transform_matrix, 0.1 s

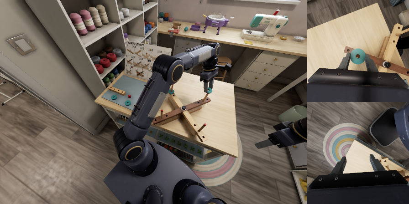R 406 -262 232, 0 0 -100, -77 64 0, 70. L 600 40 203, -9 -39 -92, -97 23 0, 43. Base. Head 37 54. Camera 32 43 674, 47 36 -81, 61 -80 0
right matrix: -0.641 -0.767 0.001 0.406 -0.767 0.641 -0.002 -0.262 0.001 -0.002 -1.000 0.232; gripper: 0.070
left matrix: -0.205 -0.974 -0.095 0.600 -0.892 0.226 -0.390 0.040 0.402 0.004 -0.916 0.203; gripper: 0.043
base: 0.000 0.000 0.000
head: 0.651 0.936

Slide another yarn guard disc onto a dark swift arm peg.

right matrix: -0.641 -0.767 0.001 0.406 -0.767 0.641 -0.003 -0.262 0.002 -0.003 -1.000 0.232
left matrix: -0.207 -0.974 -0.091 0.606 -0.891 0.226 -0.395 0.031 0.405 0.000 -0.914 0.203; gripper: 0.034
base: 0.000 0.000 -0.001
